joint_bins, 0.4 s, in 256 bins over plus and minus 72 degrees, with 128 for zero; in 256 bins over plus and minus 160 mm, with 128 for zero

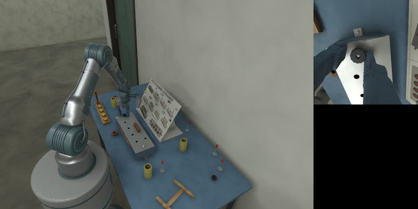R joints -45 48 102 0 30 164, 423 394 88, 0 0 -100, 88 -48 0, 39. Torso joints 271. Base. Camera 87 -681 1009, 38 70 -60, 88 -47 1

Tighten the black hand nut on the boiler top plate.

127 130 124 128 131 59 111 128 128 128 128
